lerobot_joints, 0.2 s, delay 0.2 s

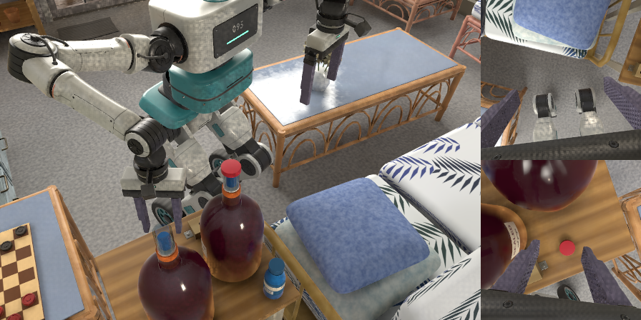R joints 17 113 -28 112 -78 71 -115, 339 -518 782, 7 -9 -99, -80 -60 0, 64. L joints 120 5 -94 73 -61 98 -111, 440 -21 950, 0 0 -100, 0 -100 0, 128. Torso joints 177. Base. Camera 801 -813 1539, -43 55 -72, 78 62 1
{"right_j1.pos": 17.4, "right_j2.pos": 113.5, "right_j3.pos": -27.9, "right_j4.pos": 112.0, "right_j5.pos": -77.8, "right_j6.pos": 71.0, "right_j7.pos": -114.9, "right_grip.pos": 50, "left_j1.pos": 120.4, "left_j2.pos": 5.1, "left_j3.pos": -93.7, "left_j4.pos": 73.1, "left_j5.pos": -60.6, "left_j6.pos": 97.9, "left_j7.pos": -110.9, "left_grip.pos": 100, "t1.pos": 177.2, "forward.pos": 0.0, "left.pos": 0.0, "turn_left.pos": 0.0}

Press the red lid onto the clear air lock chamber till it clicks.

{"right_j1.pos": 15.8, "right_j2.pos": 111.1, "right_j3.pos": -41.6, "right_j4.pos": 116.0, "right_j5.pos": -85.8, "right_j6.pos": 57.7, "right_j7.pos": -111.2, "right_grip.pos": 50, "left_j1.pos": 120.5, "left_j2.pos": 5.1, "left_j3.pos": -93.7, "left_j4.pos": 73.1, "left_j5.pos": -60.6, "left_j6.pos": 97.9, "left_j7.pos": -110.9, "left_grip.pos": 100, "t1.pos": 177.2, "forward.pos": 0.1, "left.pos": 0.0, "turn_left.pos": 0.0}
